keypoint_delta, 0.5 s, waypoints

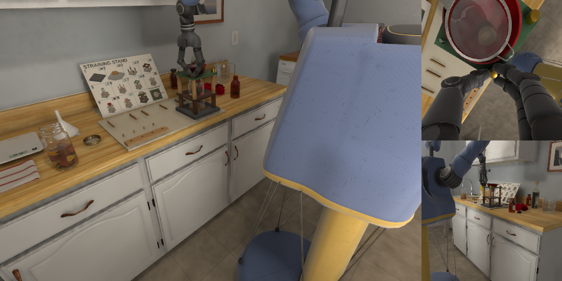R -96 264 1070, 2 99 11, 94 2 -33, 6, tips 0 -15 176, 15 11 177, -15 15 178. Base. Camera 1426, -1 52 86, 100 2 0

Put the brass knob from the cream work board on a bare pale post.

R500500500478500508521501493t500488500i500516501m500514500 B500500500
